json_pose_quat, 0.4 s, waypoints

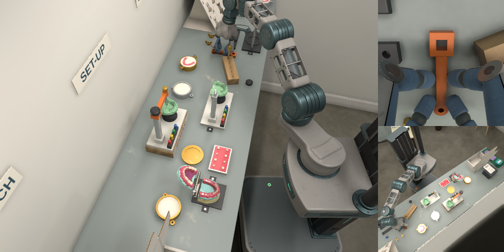R 385 -610 28, 9 1 -100, 87 49 8, 27, tips 0 -24 154, 25 0 155, 0 23 154, -23 0 154. Base. Camera 539 509 947, 1 -58 -82, -100 -1 0
{"arm": {"position": [0.385, -0.610, 0.028], "rotation": [0.035, 0.502, 0.864, 0.026], "gripper": 0.027, "thumb": [0.000, -0.024, 0.154], "index": [0.025, 0.000, 0.155], "middle": [0.000, 0.023, 0.154], "ring": [-0.023, 0.000, 0.154]}, "base": [0.000, 0.000, 0.000]}

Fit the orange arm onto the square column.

{"arm": {"position": [0.386, -0.610, 0.026], "gripper": 0.040, "thumb": [0.000, -0.030, 0.157], "index": [0.029, 0.000, 0.157], "middle": [0.000, 0.029, 0.157], "ring": [-0.030, 0.000, 0.157]}}
